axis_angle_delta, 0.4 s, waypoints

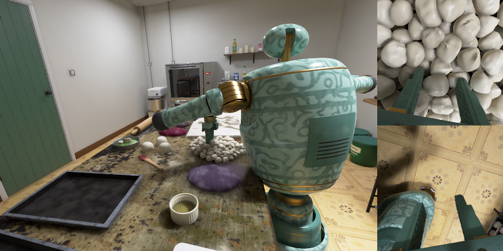R 402 -371 136, 0 0 -100, -1 -100 0, 40. L 354 238 37, 0 2 -100, 72 -69 -1, 43. Base. Camera -538 555 445, 93 -21 -31, -23 -97 -6

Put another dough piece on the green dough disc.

right position: 0.0 0.0 0.0
left position: -0.1 0.0 -0.3; rotation: -0.96 -0.22 -0.18 0.4; gripper: 1.3
base: 0.0 0.0 0.0
